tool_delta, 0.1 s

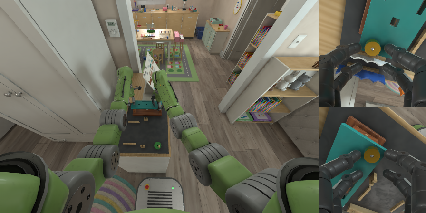R -16 632 503, -6 100 -4, 55 0 -84, 34, tips 18 -25 146, 18 25 146, -18 25 146, -18 -25 146. L -228 631 548, -7 100 -2, 28 0 -96, 34, tips 18 25 147, 18 -25 147, -18 -25 147, -18 25 146. Base. Camera 752, -1 79 62, 100 1 0

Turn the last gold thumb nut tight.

R500502499499500489500t500500500i500500500m500500500r500500500 L500502500499501488499t500500500i500500500m500500500r500500500 B500500500
